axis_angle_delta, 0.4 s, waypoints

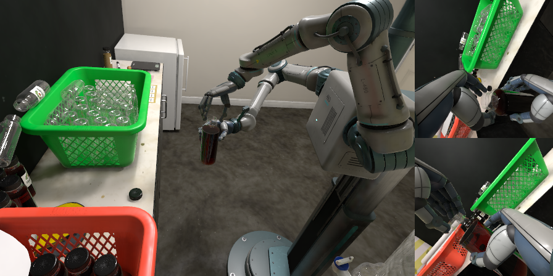R 490 -11 153, 17 99 0, 99 -17 0, 56, tips 16 11 123, 20 82 123, 3 81 123, -12 81 119, -28 77 107. L 489 -8 234, -5 42 -90, -99 -13 0, 44, tips 15 -18 122, 21 -78 123, 4 -77 123, -12 -77 120, -27 -78 107. Camera 457 678 635, 5 -81 -58, -98 -15 12

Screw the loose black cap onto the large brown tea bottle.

right position: 0.0 -0.1 0.1; rotation: 0.74 -0.67 0.07 0.1; gripper: 4.1; thumb: 0.3 4.3 -1.6; index: 0.0 -2.6 -0.4; middle: 0.2 -1.8 -0.4; ring: 0.0 -0.6 0.0; little: 0.1 -0.1 0.0
left position: 0.0 0.1 2.1; rotation: -0.11 0.25 0.96 0.4; gripper: 5.9; thumb: 0.0 0.8 0.0; index: 0.0 -0.7 0.0; middle: 0.0 -0.7 0.0; ring: 0.0 -0.9 0.0; little: 0.0 -0.8 -0.2
